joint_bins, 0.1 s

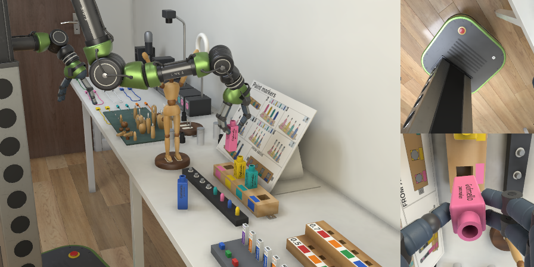R joints 37 9 94 18 -71 153, 483 -486 179, -7 5 -100, -98 19 8, 25, tips 0 -21 145, 12 21 146, -12 21 146. L joints -2 -43 132 34 -67 119, 235 160 169, 0 0 -100, 57 -82 0, 126, tips 0 75 145, 12 -74 147, -12 -74 147. Torso joints 754. Base. Camera -507 -1597 697, 57 74 -34, 79 -61 1

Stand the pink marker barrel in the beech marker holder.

128 126 125 127 135 129 20 128 128 128 128 128 128 128 128 128 128 128 128 128 128 128 255 128 128 128 128 128 128 128 128 128 128 128 128 128
